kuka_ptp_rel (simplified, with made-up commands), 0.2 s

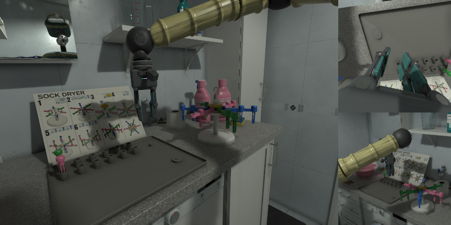R joints 114 31 60 96 109 71 -95, 785 -97 185, 0 0 -100, 47 88 0, 32. Torso joints 753. Base. Camera 326 224 307, 71 -66 -22, -69 -72 -5

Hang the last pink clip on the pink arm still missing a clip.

PTP_REL {A1 -2.35, A2 -5.41, A3 1.54, A4 -5.68, A5 1.01, A6 0.37, A7 -2.82}
